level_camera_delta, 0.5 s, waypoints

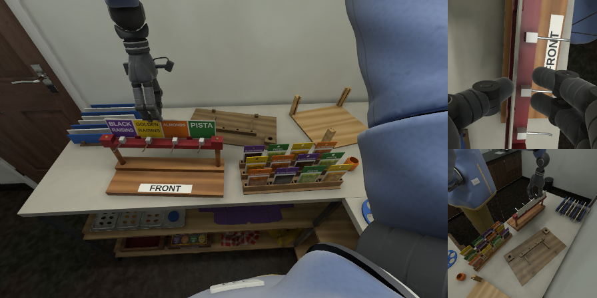R -221 360 490, 3 99 -16, 0 -16 -99, 18, tips 0 -21 176, 15 19 178, -15 20 178. Base. Camera 634, 0 74 68, 100 0 0

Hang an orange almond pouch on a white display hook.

R500488501500500500499t500500500i500500501m500500499
